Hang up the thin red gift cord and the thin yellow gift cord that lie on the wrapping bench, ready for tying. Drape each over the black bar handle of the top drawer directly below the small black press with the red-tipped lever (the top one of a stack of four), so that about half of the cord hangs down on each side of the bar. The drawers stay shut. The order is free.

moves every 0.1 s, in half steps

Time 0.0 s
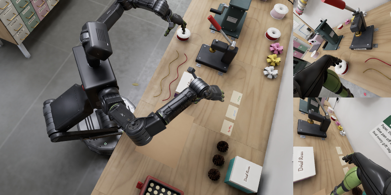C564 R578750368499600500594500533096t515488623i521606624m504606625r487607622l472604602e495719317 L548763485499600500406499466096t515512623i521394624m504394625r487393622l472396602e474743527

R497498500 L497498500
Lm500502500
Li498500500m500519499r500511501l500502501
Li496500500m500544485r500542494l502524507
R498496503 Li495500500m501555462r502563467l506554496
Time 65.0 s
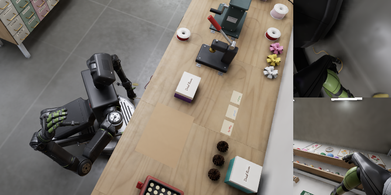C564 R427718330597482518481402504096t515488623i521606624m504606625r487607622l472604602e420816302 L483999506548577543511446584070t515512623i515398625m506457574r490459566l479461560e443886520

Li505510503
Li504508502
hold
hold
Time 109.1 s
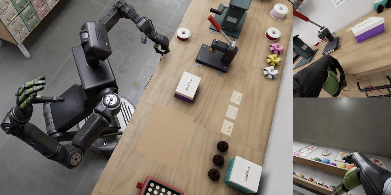C564 R427660330597482518481402504096t515488623i521606624m504606625r487607622l472604602e420758302 L531787463511598484403514518000t518463606i520450607m507455565r490457557l478459552e466770538

hold
hold
hold
hold
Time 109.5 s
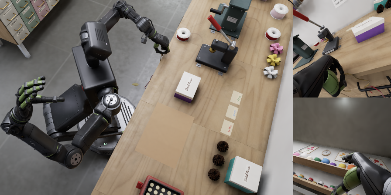C564 R427660330597482518481402504096t515488623i521606624m504606625r487607622l472604602e420758302 L531787463511598484403514518000t518463606i520450607m507455565r490457557l478459552e466770538

hold
hold
hold
hold
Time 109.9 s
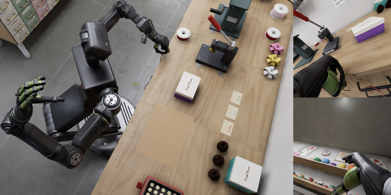C564 R427660330597482518481402504096t515488623i521606624m504606625r487607622l472604602e420758302 L531787463511598484403514518000t518463606i520450607m507455565r490457557l478459552e466770538

hold
hold
hold
hold
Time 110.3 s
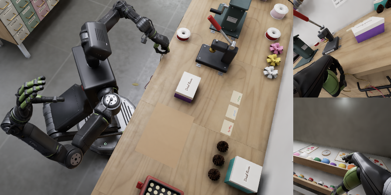C564 R427660330597482518481402504096t515488623i521606624m504606625r487607622l472604602e420758302 L531787463511598484403514518000t518463606i520450607m507455565r490457557l478459552e466770538

hold
hold
hold
hold
